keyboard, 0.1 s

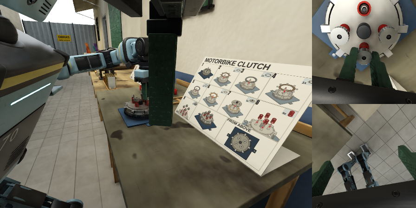R -4 54 60, 0 100 0, -14 0 -99, 110. L -38 210 630, 0 100 0, 55 0 84, 22. Base. Camera 307, 0 36 93, 100 -1 0

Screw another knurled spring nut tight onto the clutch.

L> x13
